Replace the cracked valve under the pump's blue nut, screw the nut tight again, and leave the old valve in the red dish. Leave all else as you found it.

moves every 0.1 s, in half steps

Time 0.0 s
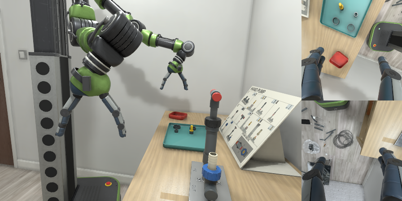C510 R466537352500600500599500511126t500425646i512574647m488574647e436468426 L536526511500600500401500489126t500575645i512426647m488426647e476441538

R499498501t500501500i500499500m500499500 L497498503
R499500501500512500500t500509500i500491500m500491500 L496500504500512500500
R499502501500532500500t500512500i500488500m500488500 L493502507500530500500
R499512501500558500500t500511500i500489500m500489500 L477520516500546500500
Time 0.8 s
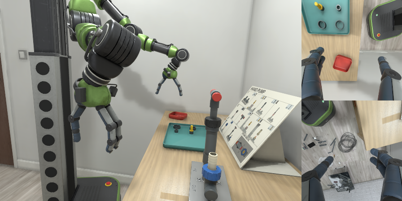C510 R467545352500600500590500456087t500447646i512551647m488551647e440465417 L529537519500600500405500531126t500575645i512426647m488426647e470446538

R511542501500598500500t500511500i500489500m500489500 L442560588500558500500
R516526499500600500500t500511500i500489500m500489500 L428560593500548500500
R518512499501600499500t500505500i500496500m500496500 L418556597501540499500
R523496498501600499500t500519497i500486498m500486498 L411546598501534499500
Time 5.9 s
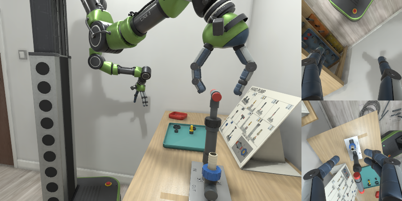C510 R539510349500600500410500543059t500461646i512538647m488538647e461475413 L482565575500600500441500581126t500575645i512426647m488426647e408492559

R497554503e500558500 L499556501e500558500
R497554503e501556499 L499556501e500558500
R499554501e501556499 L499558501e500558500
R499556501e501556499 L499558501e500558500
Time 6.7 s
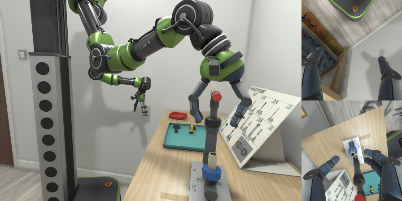C510 R539528349500600500410500543059t500461646i512538647m488538647e461494413 L482583575500600500441500581126t500575645i512426647m488426647e408511559

R497556503e500558500 L499558501e500558500
R499556501e500558500 L499558501e500558500
R499556501e500558500 L499558501e500558500
R499554501e501556499 L499556501e500558500
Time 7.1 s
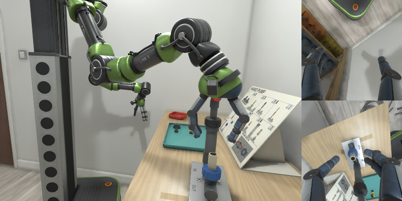C510 R539537349500600500410500543059t500461646i512538647m488538647e461503413 L482592575500600500441500581126t500575645i512426647m488426647e408520559

R499554501e500556500 L499556501e500558500
R497550503e501556499 L499552501e500558500
R497542503e503556497 L499544501e497558500
R497530503e503544497 L499534501e497546500
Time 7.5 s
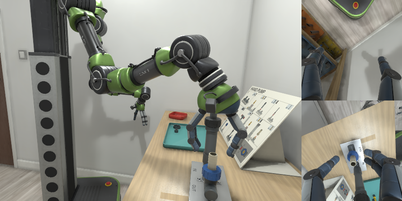C510 R539546349500600500410500543059t500461646i512538647m488538647e461512413 L482600575500600500441500581126t500575645i512426647m488426647e408529559

R497518500
hold
hold
hold
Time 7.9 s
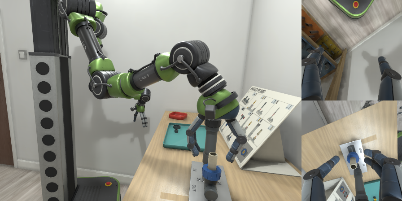C510 R539548349500600500410500543059t500461646i512538647m488538647e461515412 L482603575500600500441500581126t500575645i512426647m488426647e408532559

hold
R509520524t500501500i500499500m500499500
R519542548t500508499i500494499m500494499
R526564561t500502500i500498500m500498500
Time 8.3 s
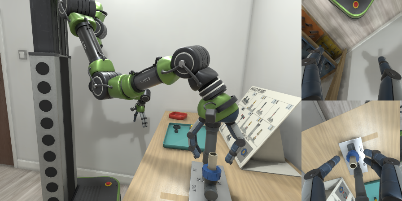C510 R541552353500600500410500543053t500464645i512535647m488535647e461516414 L482603575500600500441500581126t500575645i512426647m488426647e408532559

R524574559t500510499i500492499m500492499
R518578543t500498500i500501500m500501500
R509576527
R501556513 L497500500
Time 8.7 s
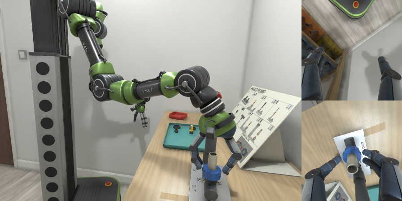C510 R544564359500600500410500543052t500465645i512534646m488534646e460518419 L482603575500600500441500581126t500575645i512426647m488426647e408532559

R498530504
hold
hold
hold
hold
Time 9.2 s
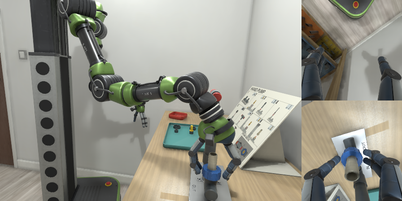C510 R544567359500600500410500543054t500464645i512535646m488535646e460519419 L482603575500600500441500581126t500575645i512426647m488426647e407532559

hold
hold
hold
R499496501
hold
R500496500
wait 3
R497496503t500504500i500496500m500496500
R498494504t500503500i500498500m500498500
Rt500511498i500492499m500492499
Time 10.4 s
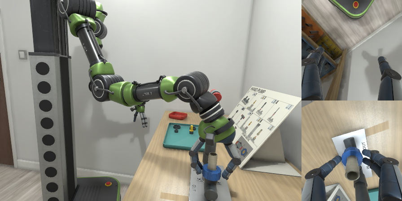C510 R544566359500600500410500543049t500466645i512533646m488533646e460519419 L482603575500600500441500581126t500575645i512426647m488426647e408532559

Rt500505500i500495500m500495500
Rt500504500
Ri500499500
Rt500510498i500492499m500493499
Rt500519494i500485496m500486496
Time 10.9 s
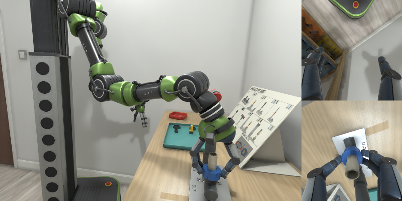C510 R544566359500600500410500543040t500471645i512529646m488528646e460519419 L482603575500600500441500581126t500575645i512426647m488426647e408532559

Rt500523492i500482495m500484495
R496498501500492500500
R496496501500454500500t500523492i500481495m500484496
R496496501500410500500
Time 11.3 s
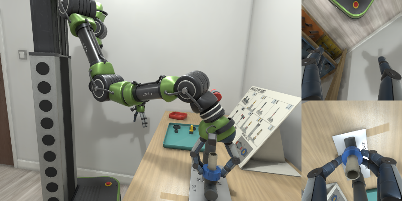C510 R544566359499600500405499532038t500472644i512529646m488526646e460519419 L482603575500600500441500581126t500575645i512426647m488426647e407532559

R496496501500374500500
R497496500499358499500
R497496500500350497500
R499496499502348496500
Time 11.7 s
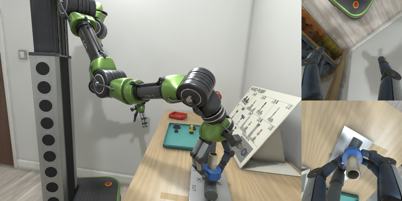C510 R544566360499600499409498459037t500473644i512529646m488526646e463514412 L482603575500600500441500581126t500575645i512426647m488426647e407532559

R499496499503348497500
R501496499503348497500
R501496499501348499500
R503496500501354499500t500517495i500486497m500488497
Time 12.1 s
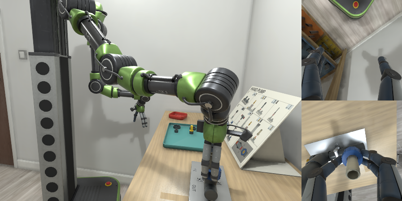C510 R543566359500600498468498405038t500472644i512528646m488526646e473501402 L482603575500600500441500581126t500575645i512426647m488426647e408532559

R503496500503390500500t500506499i500495499m500496499
R503496500503442500500t500499500i500501500m500501500
R503496500501514499500t500498500i500502500m500502500
R503496500501578499500t500498500i500504500m500503500
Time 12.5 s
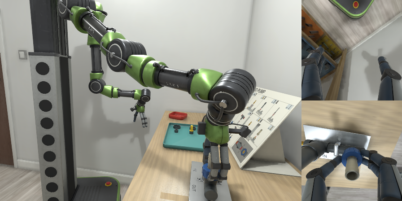C510 R544566359500600499494499400043t500469645i512530646m488529646e480490397 L482603574500600500441500581126t500575645i512426647m488426647e408532559

R500496503500620500500i500503500
R496496504501640499500i500502500m500501500
R495496507500648497500
R495496507502650496500
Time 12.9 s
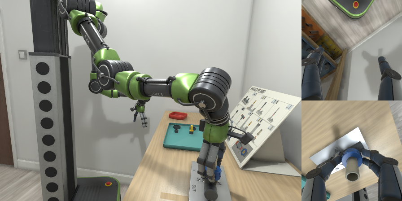C510 R544566359499600499427498431045t500468645i512532646m488530646e469506404 L482603575500600500441500581126t500575645i512426647m488426647e407532559

R497496506500650497500
R498496504500650497500m500501500
R500496506500650497500
R500496503499644496500t500499501i500496501m500496501
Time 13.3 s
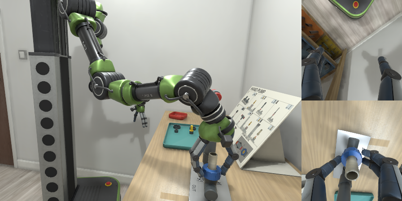C510 R544566359498600500400498507046t500468645i512532646m488531646e461516414 L482603575500600500441500581126t500575645i512426647m488426647e408532559

R501496504499606496500
R501496501499556496500i500495500m500496500
R500496503499482499500t500504499i500498499
R499498501499420499500t500513497i500491498m500491498
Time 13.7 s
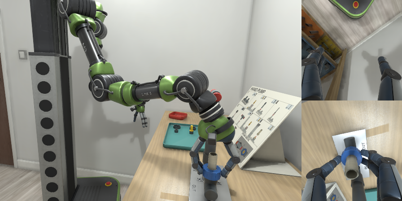C510 R544566360500600500405500531042t500469645i512529647m488527647e460519419 L482603575500600500441500581126t500575645i512426647m488426647e408532559

R499498501500378500500t500522494i500485496m500485496
R500496500500360500500t500524492i500482495m500483495
R500496500500352497500
R500496500500348497500t500522493i500482495m500482495
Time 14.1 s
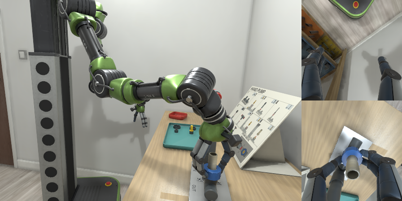C510 R544566359498600499409498459037t500472644i512528646m488526646e463514412 L482603575500600500441500581126t500575645i512426647m488426647e407532559

R500494500503348497500t500520494m500483495
R500494500503348497500t500519494i500483495
R503494500504348499500m500484495
R503494500503354500500t500519495i500484496
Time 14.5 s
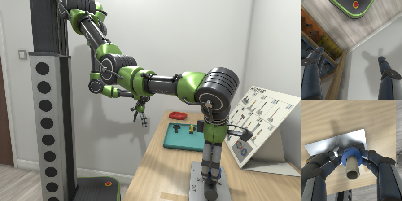C510 R543566359500600498468498405037t500471644i512527646m488526646e473501402 L482603575500600500441500581126t500575645i512426647m488426647e408532559

R503494503503392500500
Rt500521494i500484496m500483495
hold
R503494503501490499500
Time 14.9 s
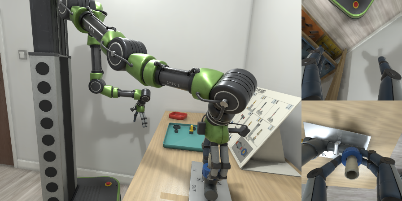C510 R543566359500600500503500400038t500471645i512527646m488525646e481489397 L482603574500600500441500581126t500575645i512426647m488426647e408532559

Rt500520494i500485496m500485496
hold
hold
R501494501500498500500t500514496i500489497m500489497
R501494501500504500500t500505499i500496499m500496499
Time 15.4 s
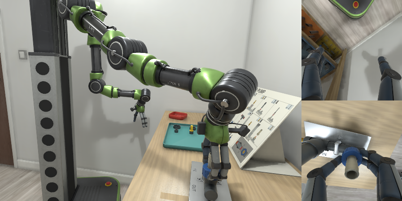C510 R543566359500600500504500400038t500471645i512527646m488526646e481489397 L482603575500600500441500581126t500575645i512426647m488426647e408532559

R501494501500542500500t500499500i500501500m500501500
R501496501499586499500t500498500i500502500m500502500
R499496501499624499500t500497500i500504500m500503500
R496496504501642499500
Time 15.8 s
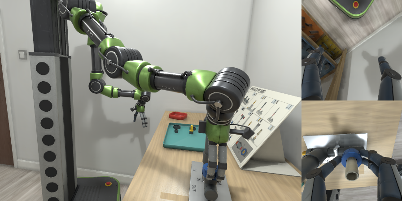C510 R544566359499600498470498405044t500468645i512529646m488529647e475498400 L482603575500600500441500581126t500575645i512426647m488426647e408532559

R494496505503648497500
R495496507502650496500
R497496506502650496500t500501500i500501500m500503500
R498496507500650497500i500501500
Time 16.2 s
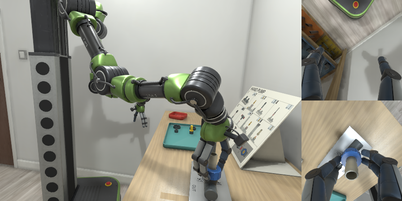C510 R544566359499600499410499457046t500467645i512531646m488530647e464512409 L482603575500600500441500581126t500575645i512426647m488426647e407532559

R500496506500650497500
R500496503499642496500t500499501i500496500m500495500
R501496501499606496500m500495500
R501496501497556497500i500495500
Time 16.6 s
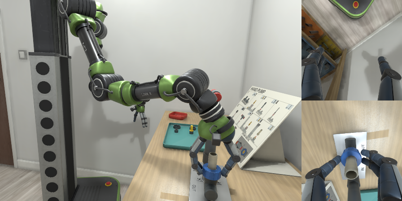C510 R544565359499600501405499531045t500466646i512529646m488529647e460518418 L482603575500600500441500581126t500575645i512426647m488426647e408532559

R500496503499484499500t500505500i500498500
R497498503499420501500t500513497i500494498m500493498
R497498500500378500500t500521494i500487496m500487496
R499498501500358500500t500524491i500484495m500484495
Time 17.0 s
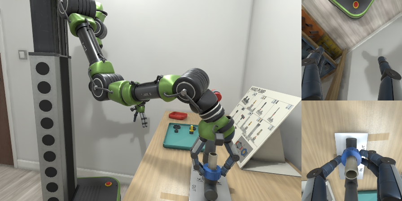C510 R544566359499600500400499508039t500470645i512526646m488526646e460517416 L482603575500600500441500581126t500575645i512426647m488426647e408532559

R499496501500352497500t500523492
R499496501500348497500t500523492i500483495m500483495
R499494501503348497500i500483496
R499494501504348499500
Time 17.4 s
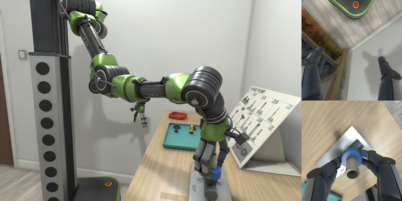C510 R544566359499600498426498433037t500471644i512526645m488526646e467509407 L482603575500600500441500581126t500575645i512426647m488426647e407532559

R499494501503348500500
R499494501503354500500t500517495i500487497m500487497
R500494503503390500500t500506499i500496499m500496499
R500494503503442500500t500499500i500501500m500501500
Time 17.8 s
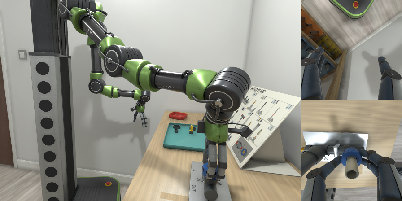C510 R544565359500600498493498400038t500470644i512526646m488526646e479493398 L482603575500600500441500581126t500575645i512426647m488426647e408532559

R499496501503516500500t500499500i500503500m500502500
R497496503503578500500t500498500i500503500m500503500
R496496504501620499500
R496496504501640499500
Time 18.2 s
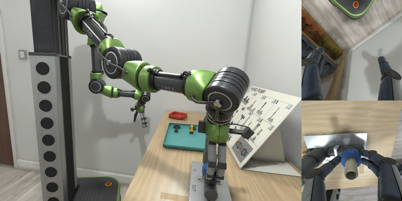C510 R544565358500600499469499405044t500467645i512529646m488528646e475498400 L482603575500600500441500581126t500575645i512426647m488426647e407532559

R495496507501648499500i500501500
R497496506501650499500
R497496506502650496500
R498496504500650497500
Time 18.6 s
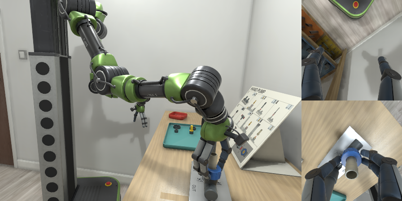C510 R544565359498600499410498457045t500467645i512529646m488529646e464512409 L482603575500600500441500581126t500575645i512426647m488426647e407532559

R498496504499650496500t500501500i500501500m500502500
R500496503499642496500t500503501i500497501m500497501
R501496504499606496500t500505500i500497500m500497500
R501496501497556497500t500513497i500491498m500490498
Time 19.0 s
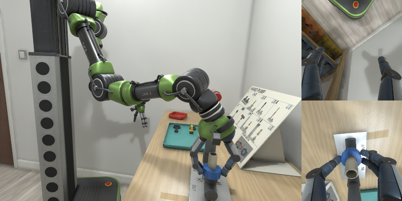C510 R544565359500600500405499531042t500468645i512528646m488528646e460518418 L482603575500600500441500581126t500575645i512426647m488426647e408532559

R500498503499484499500t500520494i500485496m500485496
R499498501499422501500t500521493i500484495m500484495
R496496501500378500500t500522493i500481495m500482495
R499496501500358500500
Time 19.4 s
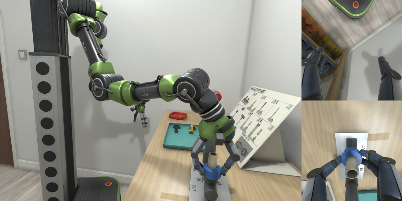C510 R544565359499600500400499508038t500471644i512526646m488526646e461517416 L482603575500600500441500581126t500575645i512426647m488426647e408532559

R499496501500350497500i500482495
R499496501500348497500
R499496501503346497500
R499496501503346500500
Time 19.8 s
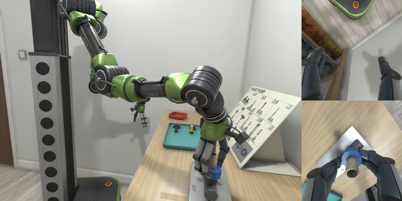C510 R544565359499600498425498433037t500471644i512526646m488526646e467509407 L482603575500600500441500581126t500575645i512426647m488426647e407532559

R500496500503348500500
R499496501503356500500
R500496503504394499500
R500496503503436500500
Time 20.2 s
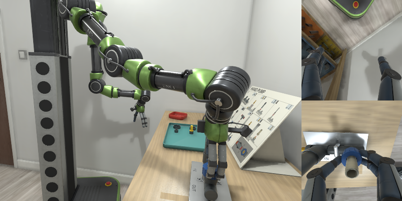C510 R544565359500600499492499400037t500471644i512526646m488525646e478493398 L482603575500600500441500581126t500575645i512426647m488426647e408532559

R500496503503472500500
hold
hold
hold
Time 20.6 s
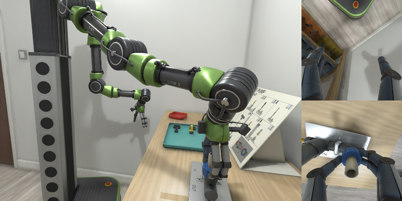C510 R544565359500600500504500400037t500471644i512526646m488525646e481489397 L482603575500600500441500581126t500575645i512426647m488426647e408532559

R499496501500498500500t500516496i500488497m500488497
R499496501500504500500t500506499i500496499m500496499
R499496501500542500500t500499500i500501500m500501500
R499498501500586500500t500498500i500502500m500502500
